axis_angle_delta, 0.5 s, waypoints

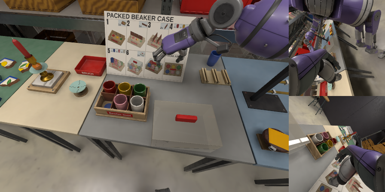R 539 -177 185, 37 -3 -93, 9 100 0, 63, tips 15 8 124, 24 85 125, 7 86 125, -10 40 66. L 241 375 258, 38 2 -92, 6 100 5, 13, tips 15 -33 124, 23 -60 125, 6 -61 125, -10 -40 66. Base. Head -10 54. Camera 160 -13 499, 58 -10 -81, -18 -98 0

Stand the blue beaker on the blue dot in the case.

right position: 7.6 -18.3 1.4; rotation: -0.02 -0.04 -1.00 34.0; gripper: 6.3; thumb: 0.0 0.0 0.0; index: 0.0 0.0 0.0; middle: 0.0 -0.1 0.0; ring: 0.0 0.0 0.0
left position: 0.0 0.0 0.0; gripper: 1.3; thumb: 0.0 0.0 0.0; index: 0.0 0.0 0.0; middle: 0.0 0.0 0.0; ring: 0.0 -0.1 -0.1
base: 0.0 0.0 0.0
